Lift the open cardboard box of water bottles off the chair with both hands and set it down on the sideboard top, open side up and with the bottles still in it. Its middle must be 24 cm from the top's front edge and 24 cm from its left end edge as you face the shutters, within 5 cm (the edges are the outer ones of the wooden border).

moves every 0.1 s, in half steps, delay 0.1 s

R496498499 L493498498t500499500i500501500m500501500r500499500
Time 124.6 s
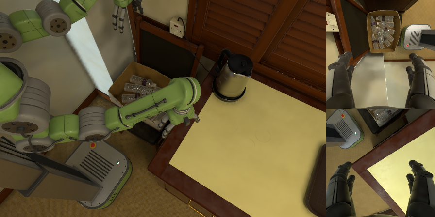C564 R514686324500600501590500543126t518426647i518574647m482574647r482426647e443651309 L459664446500600500443500418126t518574647i518426647m482426647r482574647e399628404

R497498503500492500500t500506500i500494500m500494500r500506500 L492498500502508499500t500494500i500506500m500506500r500494500
R501500510499480498500t500512500i500489500m500489500r500511500 L486500502501522498500t500488500i500512500m500512500r500488500
R503502520501466496500i500489500m500489500r500511500 L481506505503538497500t500488500i500512500m500512500r500488500
R505504528500452494500t500509499i500489499m500489499r500511499 L475510509506552498500t500491500i500511500m500511500r500489500
R505504534500442492500t500506500i500489500m500489500r500511500 L474512509508558498500t500494500i500511500m500511500r500489500
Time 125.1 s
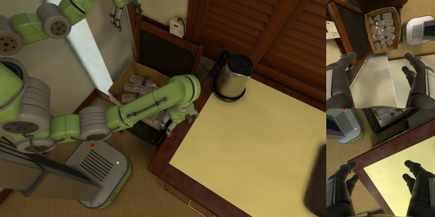C564 R515687327502600501581498559109t518438647i518562647m482562647r482438647e443652310 L457665447502600502427503432108t518562647i518438647m482438647r482562647e397631404

R506506536498436492500t500505500i500489500m500489500r500511500 L472514510508560498500t500495500i500511500m500511500r500489500
R504508536498434492500t500506500i500488500m500488500r500512500 L472518510508562500500t500495500i500511500m500511500r500489500
R504510536497434490500t500507500i500489500m500489500r500511500 L474518509509564502500t500494500i500511500m500511500r500489500
R506510536497434490500t500508500i500489500m500489500r500511500 L473518507509562502500t500492500i500511500m500511500r500489500
R504512538495432491500t500508500i500495500m500495500r500505500 L474520509509562502500t500492500i500510500m500510500r500490500
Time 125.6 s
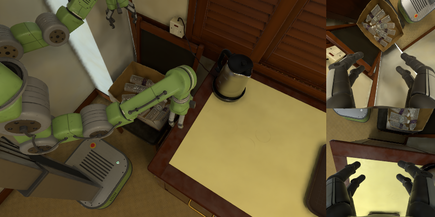C564 R517689337508600501533496594082t518447647i518546647m482546647r482454647e443654313 L451670450505600508402507483083t518553647i518454647m482454647r482546647e392640403

R504512536494434491500t500508500i500495500m500495500r500505500 L474522509509562504500t500491500i500505500m500505500r500495500
R502512537494434491500t500509500i500496500m500496500r500504500e496498509 L475522509511562503500t500491500i500503500m500503500r500497500
R502512537494434491500t500499500i500499500m500499500r500501500 L473522507511560503500t500501500
R500512537493434489500t500508500i500483498m500483498r500517498 L473522507511560503500t500493499i500516497m500516497r500484497
R499514535491434490500t500503500i500498500m500498500r500502500 L475524507512562505500t500498500i500501500m500501500r500499500
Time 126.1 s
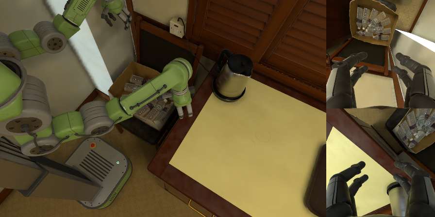C564 R519693347514599502471502596067t518456647i518540647m482540647r482460647e443655316 L445676453509599513408503540066t518543647i518461647m482461647r482539647e386648401

R499512535491434490500t500505500 L475524509512562507500t500495500
R497514536489434491500 L475526509512560507500
R497514536489436491500t500501500 L477528506512560507500
R497514536489436489500 L477526506512560507500
R497514536487434489500i500501500m500501500r500499500 L474526505515560508500
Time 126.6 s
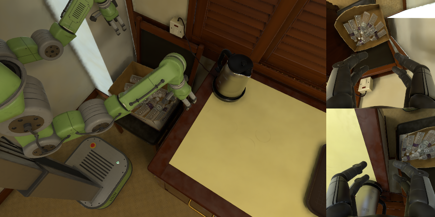C564 R520698358522598504418516555059t518462647i518537647m482537647r482463647e441657319 L439684455512597519450490586060t518539647i518463647m482463647r482537647e379657398

R495516535485434490500 L474526505515560508500
R495516535485436490500 L476528504515560508500
R493516535485436490500 L477528506515560510500
R492514533485436490500 L477528506515560510500
R492516533483436490500 L476528504516558512500
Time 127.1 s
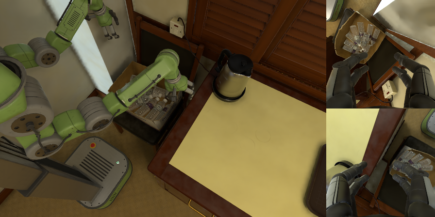C564 R519702367528596504404528502060t518462647i518538647m482538647r482462647e440657321 L434691457515596524499476597060t518538647i518462647m482462647r482538647e373663395

R492518533483436490500 L476530502516558512500
R492516533480438489500 L476530504518558512500
R490516534480438489500 L476532504518558512500
R490516534480438489500 L478530502518558514500
R490518532478436489500 L478530502518558514500
